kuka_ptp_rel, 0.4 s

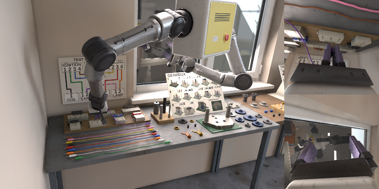R joints -33 6 -35 139 34 18 6, 283 -63 1185, 85 20 48, -52 38 76, 94. L joints 20 77 -75 102 30 -13 35, 348 440 857, 47 -25 -85, 46 89 0, 9. Torso joints 501. Base. Camera -616 1081 1411, 65 -67 -35, -71 -70 3

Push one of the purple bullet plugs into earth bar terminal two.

R: PTP_REL {A1 -0.05, A2 0.02, A3 -0.04, A4 -0.01, A5 -0.02, A6 0.05, A7 -0.01}
L: PTP_REL {A1 0.30, A2 -4.29, A3 0.98, A4 -3.25, A5 -1.70, A6 -0.91, A7 1.38}
L: GRIP(0.5)
